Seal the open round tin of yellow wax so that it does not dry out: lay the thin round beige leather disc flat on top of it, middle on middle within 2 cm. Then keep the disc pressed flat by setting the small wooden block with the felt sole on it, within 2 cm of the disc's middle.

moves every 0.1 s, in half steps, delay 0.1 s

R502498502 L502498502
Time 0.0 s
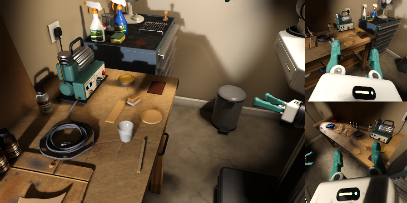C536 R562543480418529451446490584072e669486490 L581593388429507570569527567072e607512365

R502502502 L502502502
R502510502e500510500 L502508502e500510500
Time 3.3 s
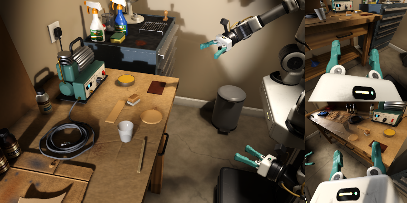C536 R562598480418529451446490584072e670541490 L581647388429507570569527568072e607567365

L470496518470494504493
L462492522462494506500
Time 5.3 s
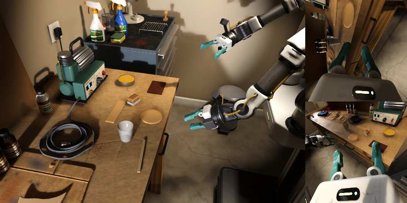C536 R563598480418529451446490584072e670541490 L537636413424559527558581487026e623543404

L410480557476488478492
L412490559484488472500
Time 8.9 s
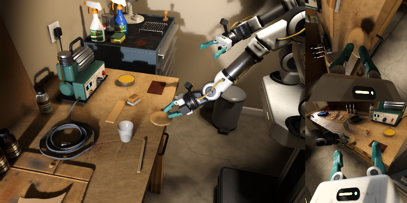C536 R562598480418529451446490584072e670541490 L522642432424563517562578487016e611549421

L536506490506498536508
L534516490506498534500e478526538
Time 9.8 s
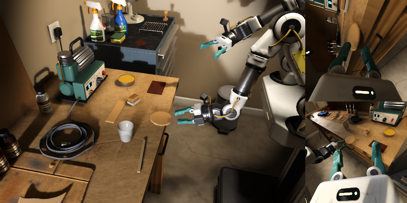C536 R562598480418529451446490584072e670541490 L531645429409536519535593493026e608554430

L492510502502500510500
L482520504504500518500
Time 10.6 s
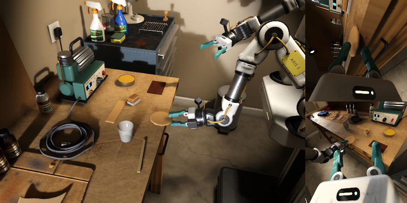C536 R562598480418529451446490584072e670541490 L525649431405526520525597495026e600562435

hold
L500500500
hold
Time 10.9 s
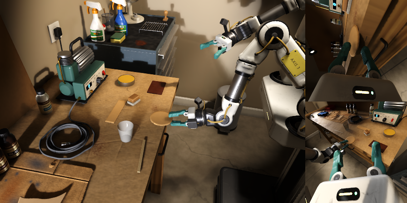C536 R562598480418529451446490584072e670541490 L525649431405526520525597495026e600562435

hold
hold
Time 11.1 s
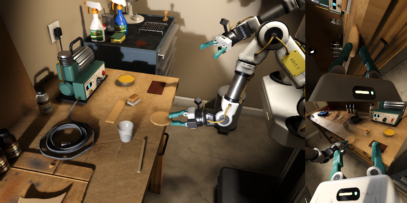C536 R562598480418529451446490584072e670541490 L524649431405526520525597495007e600563435

hold
hold
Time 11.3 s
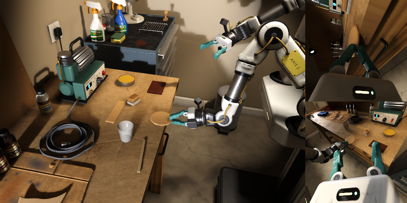C536 R562598480418529451446490584072e670541490 L524649431405526520525597495002e600563435

hold
L502498498
L504496498
hold
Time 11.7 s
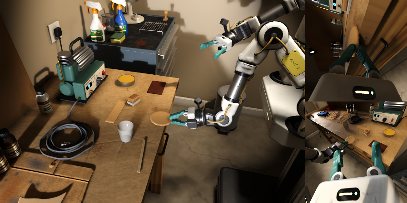C536 R562598480418529451446490584072e670541490 L524649431405526520525597495002e600563435

hold
hold
L502480500
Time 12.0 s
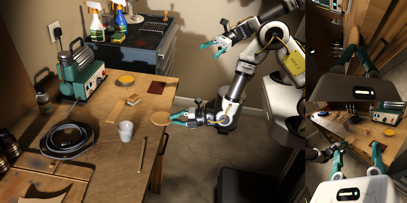C536 R562598480418529451446490584072e670541490 L525648431405526520525597495002e600562434

L498460504
L484442528
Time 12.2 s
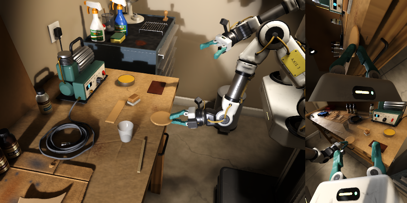C536 R562598480418529451446490584072e670541490 L525647431405526520525597495002e601561434

L466438556500502500500
L453446576498504498500
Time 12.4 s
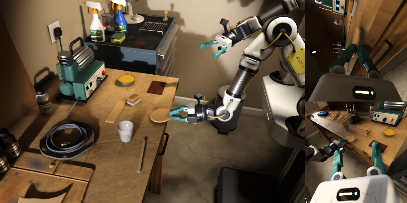C536 R562598480418529451446490584072e670541490 L523642433405526520525597495002e605557432

L449456582498508496500e518496512
L447472588498512494500
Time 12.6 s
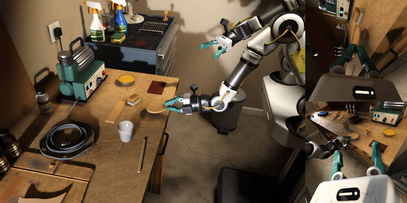C536 R562598480418529451446490584072e670541490 L518636440406527521526596494002e608555432

L445482592498514494500
L445488594498514492500
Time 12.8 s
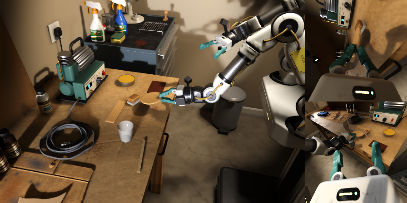C536 R562598480418529451446490584072e670541490 L512633449407529524528596492002e608556434

L445490594498516492500
L443490594498516492500
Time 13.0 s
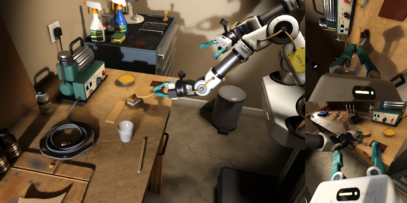C536 R562598480418529451446490584072e670541490 L506632459409532528530595490002e606558436

L443490594496516492500
L445492594496516492500
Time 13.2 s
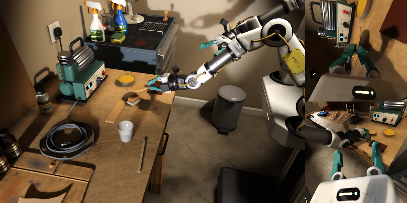C536 R562598480418529451446490584072e670541490 L500631468412534533532594487002e603561437

L445492592498516492500
L445492594498516492500
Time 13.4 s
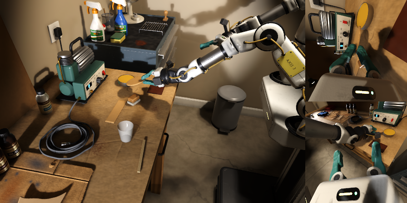C536 R562598480418529451446490584072e670541490 L494631478415538537534593484002e599566439

L447492586498516494500
L468492552
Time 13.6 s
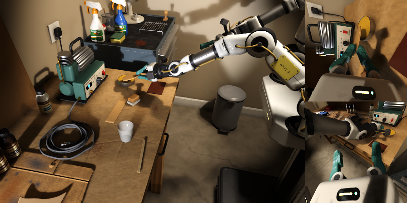C536 R562598480418529451447490584072e670541490 L488630488419541541536591481002e594572439

L488494516502504500500
hold
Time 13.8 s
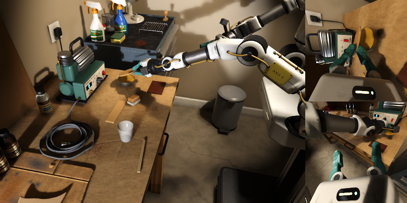C536 R562598480418529451446490584072e670541490 L484629495421542544537591479002e589578438

hold
hold
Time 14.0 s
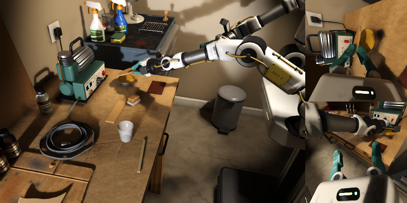C536 R562598480418529451446490584072e670541490 L484629495421542544537591479002e589578437

L494518502
L486536504
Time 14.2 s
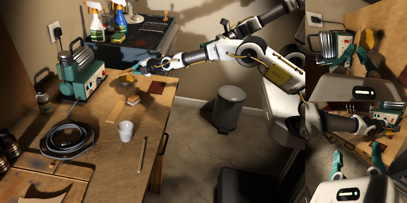C536 R562598480418529451446490584072e670541490 L484629495421542545537591479002e589578437

L488540504
L494530502500500500510
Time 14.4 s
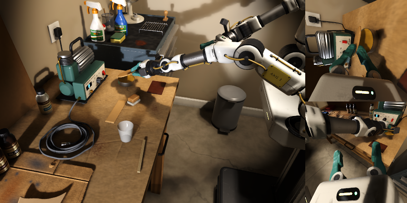C536 R562598480418529451446490584072e670541490 L482633496421542544537591479002e587582438

L500516500500500500507
hold
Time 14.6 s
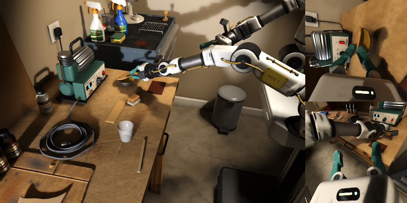C536 R562598480418529451446490584072e670541490 L481636496421542544537591479002e586584438

hold
hold
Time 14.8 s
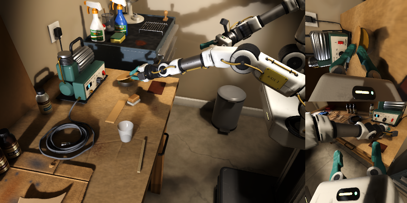C536 R563598480418529451446490584072e670541490 L481637496421542545537591479002e586585438

hold
hold
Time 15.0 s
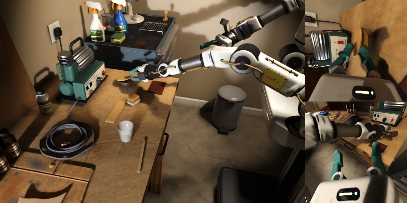C536 R562598480418529451446490584072e670541490 L481637496421542545537591479013e586585438

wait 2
L502502498
L504504498
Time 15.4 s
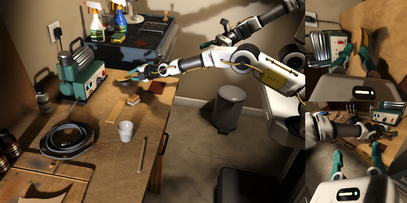C536 R562598480418529451446490584072e670541490 L481637496421542545537591479013e586585438

L506504496
L508502496
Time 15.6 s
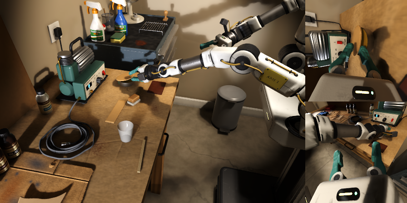C536 R562598480418529451446490584072e670541490 L481638496421542544537591479013e586585438

L520500490
L528498482502498498504
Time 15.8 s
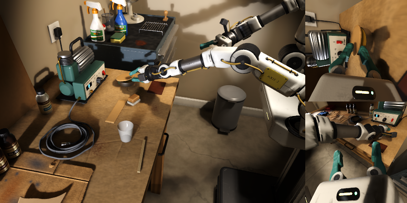C536 R562598480418529451446490584072e670541490 L482638496421542545537591479013e586585438

L524480474512494494500
L514468468524490486507
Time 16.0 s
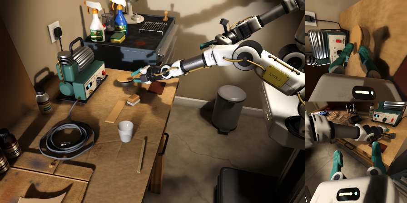C536 R562598480418529451446490584072e670541490 L485639494421542544537591480013e588581439

L508462466530488482500
L508464466532488482505
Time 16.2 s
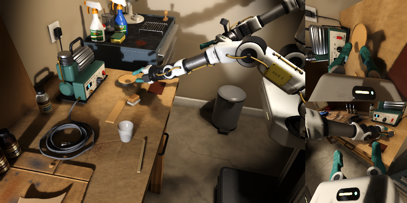C536 R563598480418529451446490584072e670541490 L486636491421542545542590488020e589577435

L508472466532488482500e498474456
L508478466532488480506
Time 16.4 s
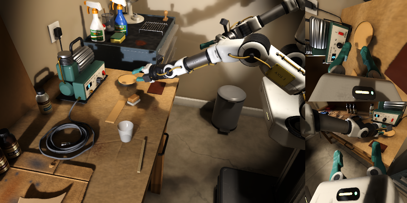C536 R562598480418529451446490584072e670541490 L487632488422542546548588501025e588573430

L508486466532488480500
L508494464532486482506
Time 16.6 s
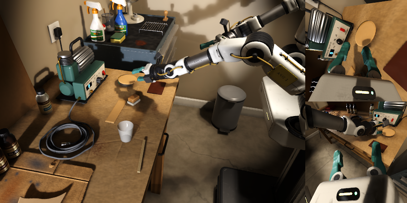C536 R562598480418529451446490584072e670541490 L488630484423542548553584513031e588571426

L508500462532486482500
L508502462532488482506
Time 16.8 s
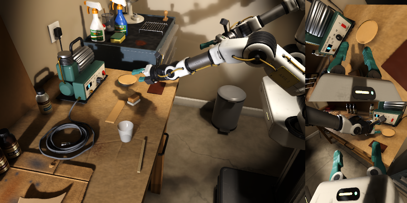C536 R562598480418529451446490584072e670541490 L488630481423541548557578524037e588569421

L508502464532488482500
L508502464532488482506
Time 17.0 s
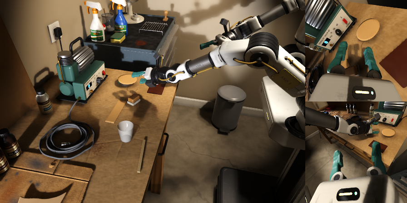C536 R562598480418529451446490584072e670541490 L489630477423541550561571536043e587569416

L510502464532488482500
L510504464532488482505
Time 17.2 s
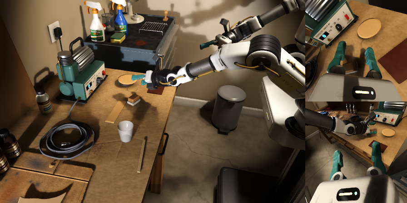C536 R562598480418529451446490584072e670541490 L490630473424540551563562547049e586569411

L508504464532488482500
L508504464532488482506
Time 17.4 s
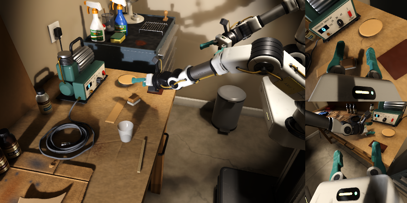C536 R562598480418529451446490584072e670541490 L491631469424539552564552556054e586569406

L508504464532488482500
L510504464532488482506
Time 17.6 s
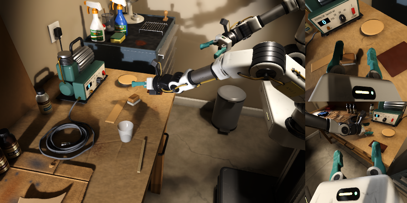C536 R562598480418529451446490584072e670541490 L492631466424538553565541564060e586570400

L508504464532488482500
L508504464532488482506
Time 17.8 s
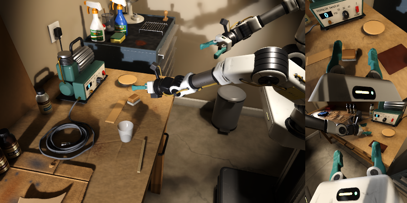C536 R562598480418529451446490584072e670541490 L492632462424537553564529571066e585571395

L508504464532488480500
L508502466530488482500
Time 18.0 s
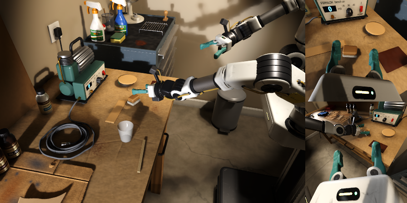C536 R562598480418529451446490584072e670541490 L493633458424536554562516577072e586573389

L506500478520492490500
hold
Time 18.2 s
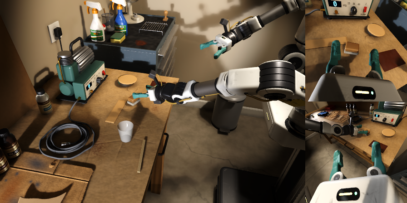C536 R562598480418529451446490584072e670541490 L494633455424535554559503581072e586575384

hold
hold
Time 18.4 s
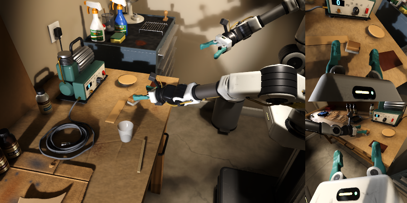C536 R562598480418529451446490584072e670541490 L494633453423534555558500582072e586576382

hold
hold
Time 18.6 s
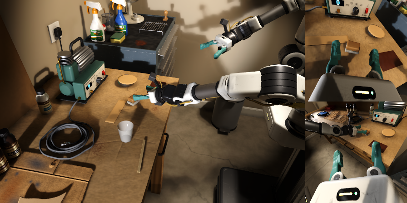C536 R562598480418529451446490584072e670541490 L494633454423534555558500581072e586576382

L480524514500502500500
L458548530500504500500
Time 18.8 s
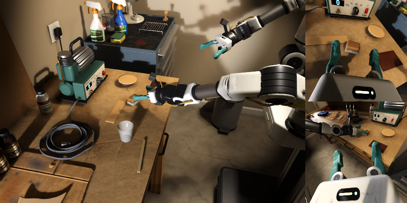C536 R562598480418529451446490584072e670541490 L494633454423534555558500581072e586576382

L454554532500504500500
L466542524
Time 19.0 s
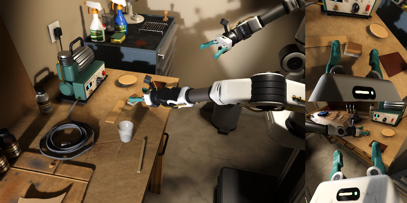C536 R562598480418529451446490584072e670541490 L488639457425534556560500580072e582583384

L484522512
hold
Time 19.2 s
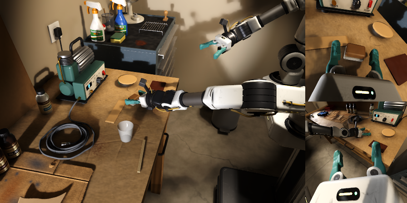C536 R562598480418529451446490584072e670541490 L485644460425534557560500580072e579589386

L502498500
L500498500498500500460
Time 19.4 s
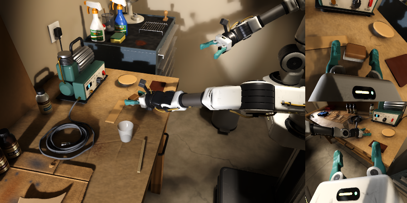C536 R562598480418529451446490584072e670541490 L485644460425534556560500580072e579590387

L500498500500500500460
L500498502500500500460
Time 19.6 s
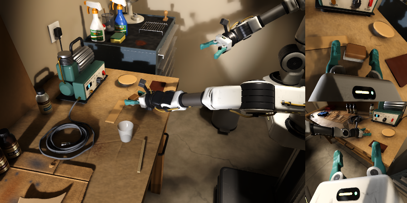C536 R562598480418529451446490584072e670541490 L485644460425534556560500580072e578590387

hold
L502498500500500500460
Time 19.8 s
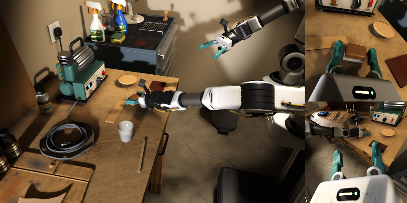C536 R562598480418529451446490584072e670541490 L484644460425534556560500580048e578591387

L504500500500500500490
L504500500500500500490
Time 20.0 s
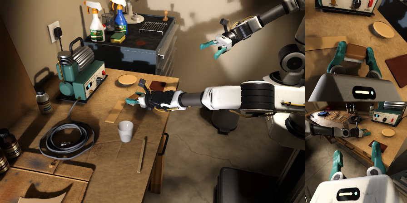C536 R562598480418529451446490584072e670541490 L484644460425534556560500580045e578591387

L502498500500500500490
hold
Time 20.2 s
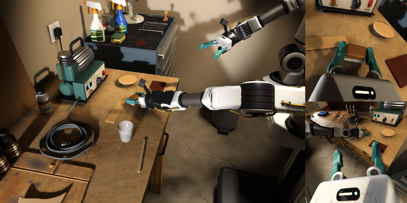C536 R562598480418529451446490584072e670541490 L484644460425534556560500580045e578591387

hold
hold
